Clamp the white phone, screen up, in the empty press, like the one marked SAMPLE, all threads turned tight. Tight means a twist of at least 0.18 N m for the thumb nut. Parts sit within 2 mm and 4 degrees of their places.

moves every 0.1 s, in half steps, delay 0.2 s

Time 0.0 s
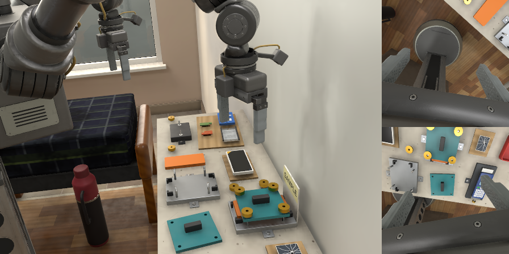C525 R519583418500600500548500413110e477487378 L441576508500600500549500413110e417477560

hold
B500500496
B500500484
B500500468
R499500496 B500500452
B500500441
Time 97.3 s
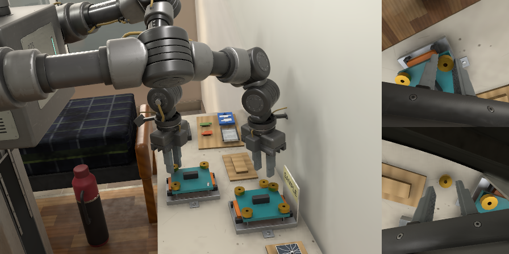C525 R538633453505600504560500420034e484542419 L478633463500600500563500578025e475526513

L498500502500624500500
L498500502500624500500e502506502
L498500502502624500500e499498496
L498500502500624500500e502506502
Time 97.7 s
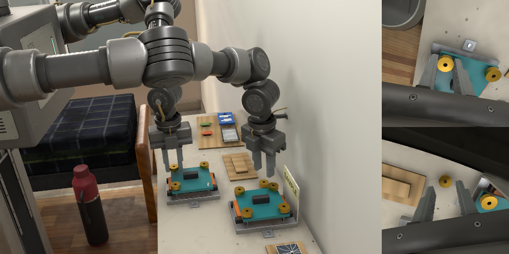C525 R538633453505600504560500420034e484542419 L478633463500600500600500504025e476527513

L500500502500626500500
L500500502500624500500e500502500
L500500502500624500500e499500496
L500500500500618500500
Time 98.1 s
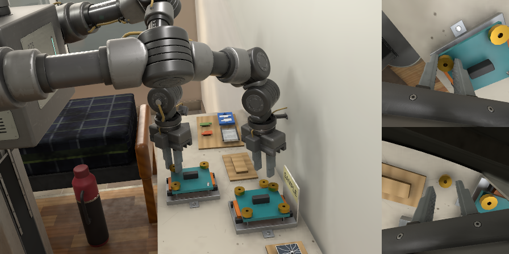C525 R538633453505600504560500420034e484542419 L477633463500600500570500429025e475526513

L500500500500584500500
hold
L500500500500508500500
hold
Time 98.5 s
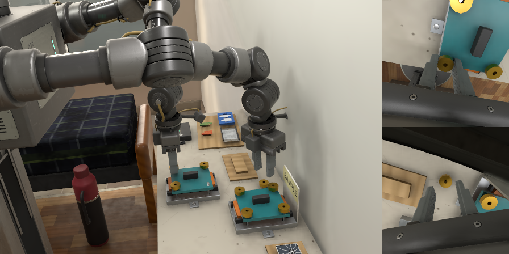C525 R538633453505600504560500420034e484542419 L477633463500600500503500400025e475525512

hold
L500500500500500500510
L500500500500500500509
hold
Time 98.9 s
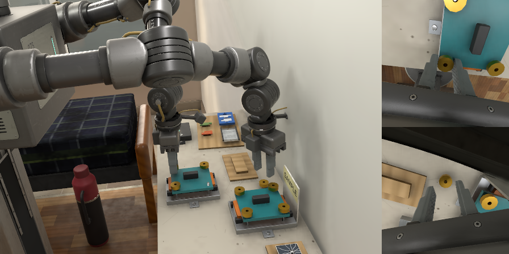C525 R538633453505600504560500420034e484542419 L477633463500600500499500400025e475524512

hold
L500500500500480500500
L498500500500440500500
L500500500500402500500
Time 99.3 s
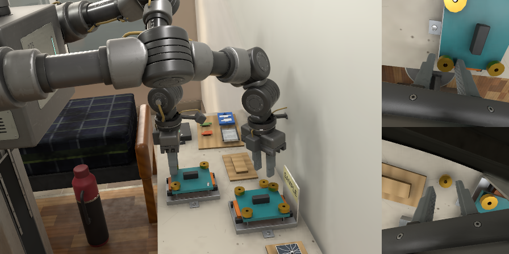C525 R538633453505600504560500420034e484542419 L478633463500600500503500400034e475525512

L500500500500386500500
L500498500500384498500
L498498500500384500500
L500500500500382500500
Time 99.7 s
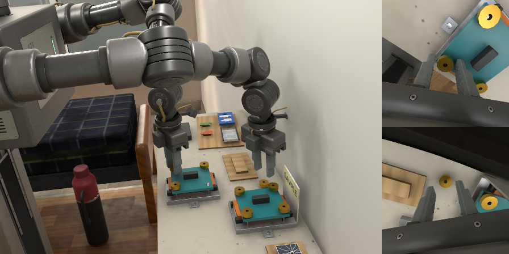C525 R538633453505600504560500420034e484542419 L478633463500600500559500419034e476528514

L500500502500384500500
L500500502500386500500
L500500500500384500500
L500500500500384500500
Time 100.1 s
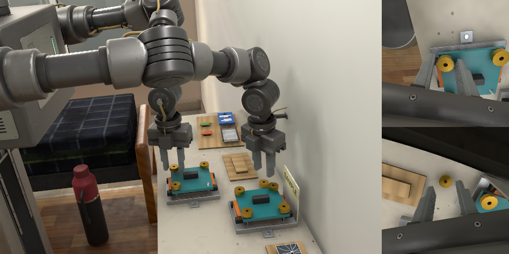C525 R538633453505600504560500420034e484542419 L477633463500600500599500485034e478534517

L500498500500384500500e501514504
L500500500500384500500e500498500
L498500500500384500500
L498498500502384500500e500496498
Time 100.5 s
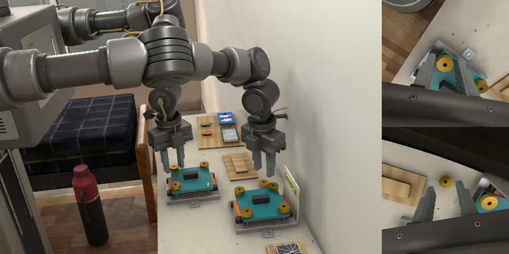C525 R538633453505600504560500420034e484542419 L478633463500600500581500559034e479539519

L498500500502382500500
L502498500500384500500e498492498
L500500500500384500500e500496500
L500500502500384500500e498496498
